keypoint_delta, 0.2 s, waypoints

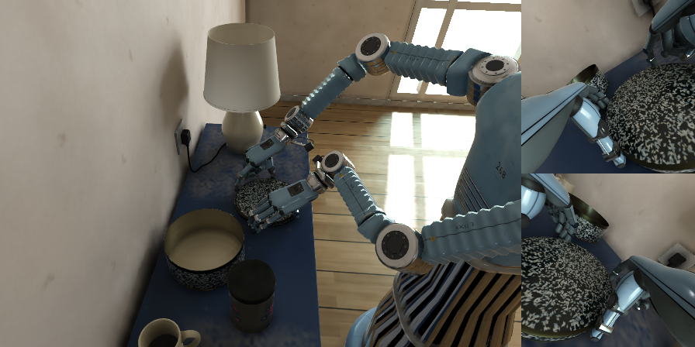R -1 758 868, 2 100 -3, -90 0 -44, 73, tips 16 23 126, 16 155 127, 7 69 81, -9 63 71, -21 60 62. L 56 758 701, -1 100 3, 96 0 28, 108, tips 15 -23 126, 25 -155 127, 7 -155 127, -11 -156 122, -28 -155 103. Camera 776, 1 64 77, 100 -2 0

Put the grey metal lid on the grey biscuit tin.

R504500494495501497504501501t501500500i501500500m500500499r500500500l501500500 L499499506499501501499501501t501500500i500500500m500500500r500500500l500500500
